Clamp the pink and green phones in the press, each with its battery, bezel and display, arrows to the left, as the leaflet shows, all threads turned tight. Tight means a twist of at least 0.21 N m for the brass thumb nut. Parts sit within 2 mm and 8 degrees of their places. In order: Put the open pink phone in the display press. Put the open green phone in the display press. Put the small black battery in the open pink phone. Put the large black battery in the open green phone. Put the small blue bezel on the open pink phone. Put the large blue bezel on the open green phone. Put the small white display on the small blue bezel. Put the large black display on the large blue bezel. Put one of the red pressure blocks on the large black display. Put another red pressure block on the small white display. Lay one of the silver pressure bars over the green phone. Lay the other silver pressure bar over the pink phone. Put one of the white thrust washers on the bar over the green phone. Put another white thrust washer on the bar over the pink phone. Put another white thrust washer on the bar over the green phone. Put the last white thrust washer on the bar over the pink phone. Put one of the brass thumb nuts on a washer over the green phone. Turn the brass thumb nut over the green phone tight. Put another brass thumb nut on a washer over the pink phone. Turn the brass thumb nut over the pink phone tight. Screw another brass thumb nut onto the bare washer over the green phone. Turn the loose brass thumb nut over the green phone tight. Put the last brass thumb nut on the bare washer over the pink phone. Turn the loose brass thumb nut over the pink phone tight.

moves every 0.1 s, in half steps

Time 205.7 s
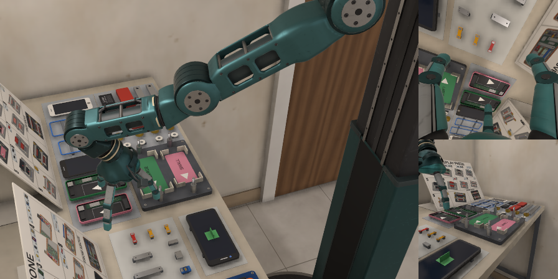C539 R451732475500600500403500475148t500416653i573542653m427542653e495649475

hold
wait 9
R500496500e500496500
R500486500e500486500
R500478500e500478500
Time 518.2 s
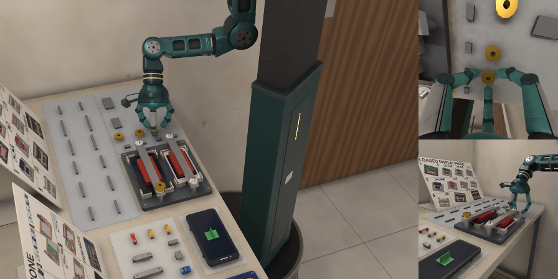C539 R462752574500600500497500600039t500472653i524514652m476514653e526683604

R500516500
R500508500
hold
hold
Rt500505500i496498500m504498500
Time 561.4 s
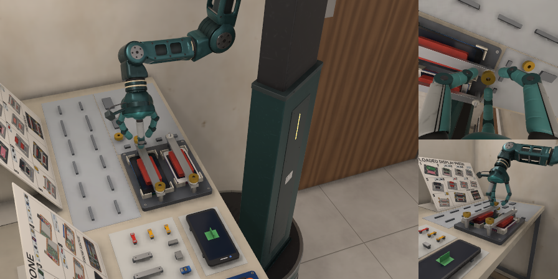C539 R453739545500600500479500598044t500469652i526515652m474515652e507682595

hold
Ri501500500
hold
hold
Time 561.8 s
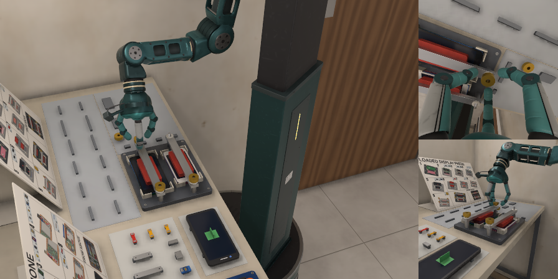C539 R453739545500600500479500598044t500469652i526515652m473515653e507682595

R493500530
R484500548
R468502506500498500500
R462502454503496500500t500508498
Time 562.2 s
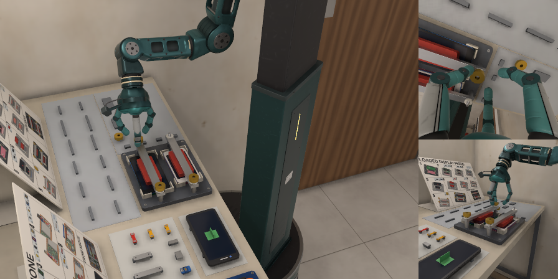C539 R450739549500600499478501598048t500463654i526515652m473515653e505682596

R503500432503494500500t500509498
R554500448500494500500t500502500
R572500497497494500500m507496498
R556500552499494502500
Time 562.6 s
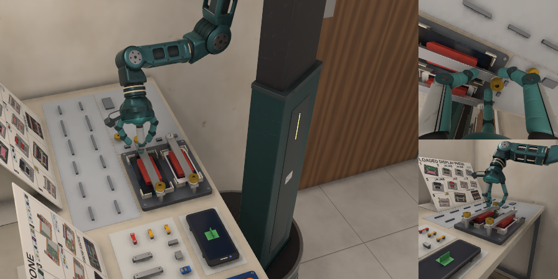C539 R456740541500600500474500597044t500470652i526515652m472516653e507682594

R499500572500494500500m502499499
R450502557500494497500i493496499
R427500497500494500500
R439500441502494501500i499499500
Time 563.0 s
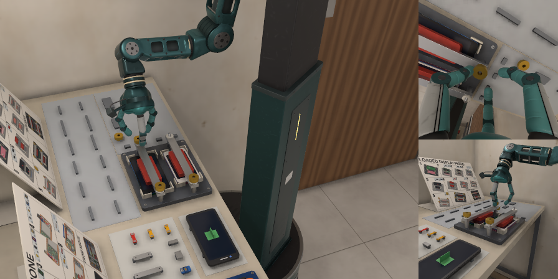C539 R451739549500600499469501595048t500462654i526515652m474515652e504681595

R497502428503494500500t500509498
R557502450500494500500m499500500
R578498503497496500500t500500499m507496499
R553496560499496502500t500499500m507496499
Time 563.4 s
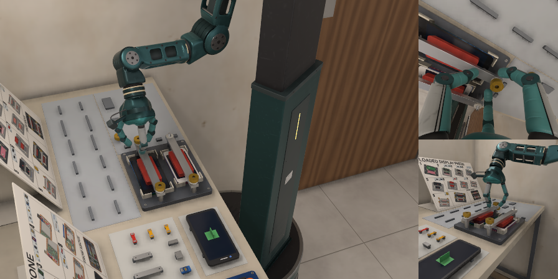C539 R456740541500600500465500594044t500470652i526515652m472516653e506681594

R491500571500494500500m502499500
R443504550501494498500i493496498
R427500487500494500500
R445500436502494501500t500504499
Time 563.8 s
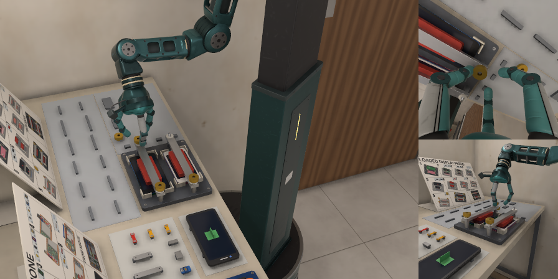C539 R451740549500600499460501592049t500462654i526515652m474515653e502681594

R506502429502494501500t500509498
R565500457500494500500
R580498513497494500500t500501500
R547498563499496502500t500499500m507496498
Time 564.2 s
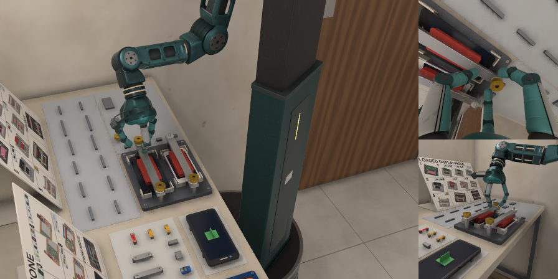C539 R457740541500600500456499590045t500471652i526515652m472516653e505681593

R484500571498496499500m502499499
R436504545500494497500
R429502481501494498500
R453500432502494501500
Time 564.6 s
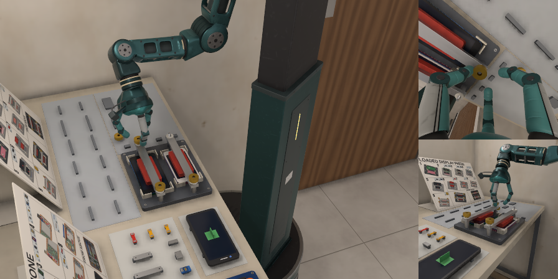C539 R450740548501600499452501587049t500462654i526515652m474515652e500680593

R512500431502494501500t500509498
R568500463502494501500t500503500
R578500519497494500500t500501500
R541498568499496502500m507496499
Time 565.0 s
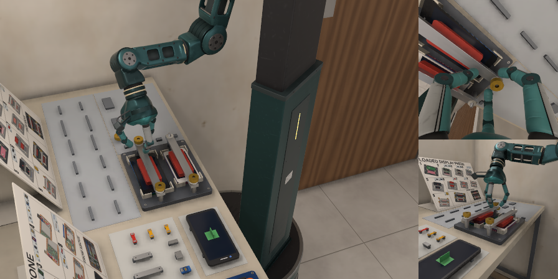C539 R457740542500600501447499585045t500470652i526515652m472516652e504681592

R477500568498496499500m502499500
R434504538501494496500
R429500474501494498500
R460500427500494503500
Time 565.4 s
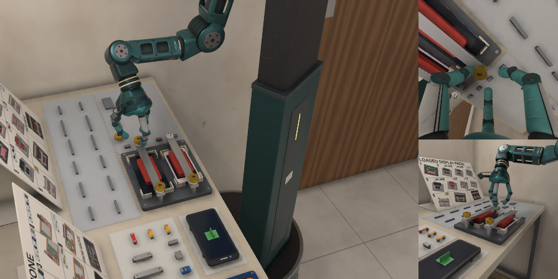C539 R450740548501600500443501582049t500462654i526515652m474515652e498680592

R518498433500496503500t500510498
R572500471502494501500t500502500
R574500525498494499500
R534498571499494502500t500499500m507496498
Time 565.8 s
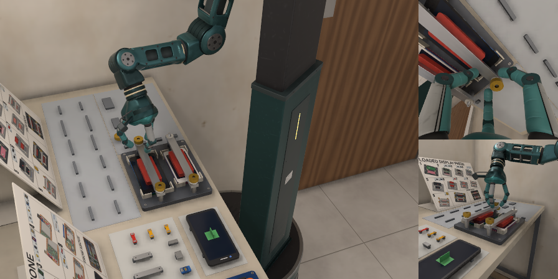C539 R457740542500600500440500580044t500470652i526515652m472516653e503681592

R472500564500496500500m502499499
R432504531501496498500
R433500469501494498500m499500500
R467500425499494502500
